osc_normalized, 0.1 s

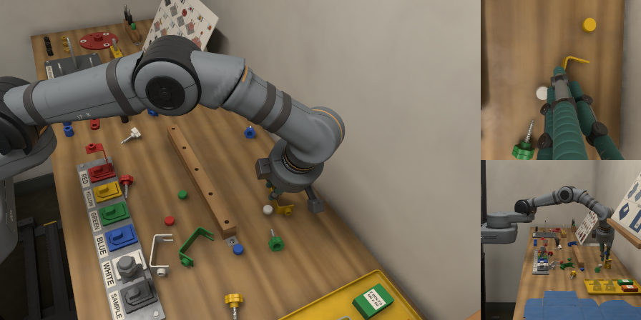R 666 -88 57, 11 41 -90, 69 63 37, 20. Base. Camera 318 -529 672, 36 63 -69, 89 -46 4

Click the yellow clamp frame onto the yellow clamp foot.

[0.005, 0.022, -0.050, 0.001, 0.000, 0.007, 0.69, 0.000, 0.000, 0.000]
